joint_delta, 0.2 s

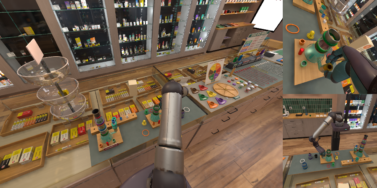R joints 34 68 -23 62 -118 -74 52, 535 -334 112, 1 -1 -100, 61 79 0, 22, tips 14 27 124, 24 63 126, 6 65 126, -11 43 57, -22 42 51. Torso joints 932. Base. Camera 20 117 865, 68 -31 -67, -41 -91 0

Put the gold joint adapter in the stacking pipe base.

R500500500500500500500516t501493500i500510500m500509500r500499505l500499504 B500500500
